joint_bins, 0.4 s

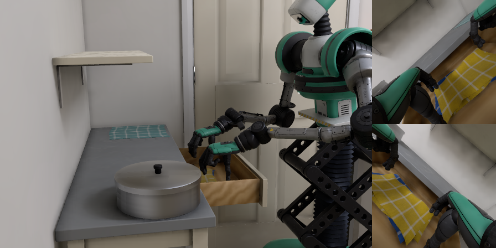R joints 9 14 -29 109 -10 -46 26, 525 -51 774, 39 9 -92, 89 22 40, 67, tips 6 -22 118, 21 60 126, 4 60 125, -10 42 60, -22 41 54. L joints 26 52 -49 113 -1 -40 58, 525 158 778, 37 -9 -92, -89 24 -38, 67, tips 10 22 118, 21 -60 125, 4 -60 126, -10 -40 66, -21 -39 60. Torso joints 234. Base. Camera 801 1386 1211, -16 -97 -21, -99 16 -2

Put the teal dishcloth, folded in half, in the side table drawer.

131 130 141 153 132 100 128 177 128 128 128 128 128 128 128 128 128 128 128 128 128 128 128 154 120 119 141 149 105 113 178 128 128 128 128 128 128 128 128 128 128 128 128 128 128 128 128 128 128 128
